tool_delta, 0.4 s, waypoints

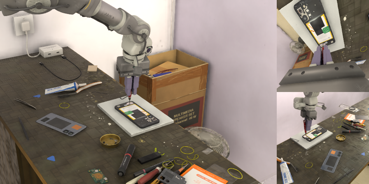R -18 590 1196, -7 98 17, -94 -1 -33, 10. Camera 667, 0 45 89, 100 -1 0

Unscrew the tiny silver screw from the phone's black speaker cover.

R498496502493501421491
